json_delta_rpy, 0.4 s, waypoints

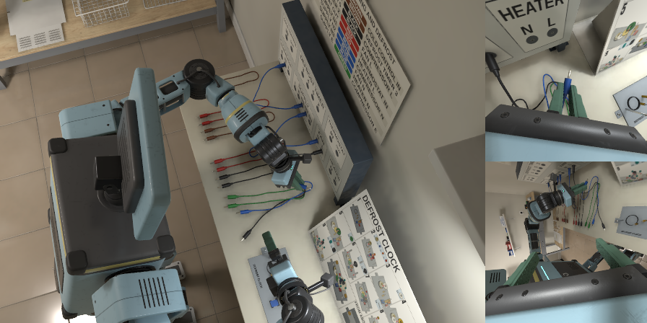R 407 -232 388, 2 84 -55, 23 -54 -81, 110. L 579 20 120, 39 -31 -87, -60 -80 1, 12. Base. Camera 257 -527 1623, 10 41 -91, 96 -29 -2

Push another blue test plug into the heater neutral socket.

{"right": {"position": {"x": -0.1, "y": -0.1, "z": 0.0}}, "left": {"position": {"x": 39.6, "y": 11.4, "z": 14.6}, "rotation": {"roll": -0.9, "pitch": -1.2, "yaw": 32.0}, "grip": 0.00}}
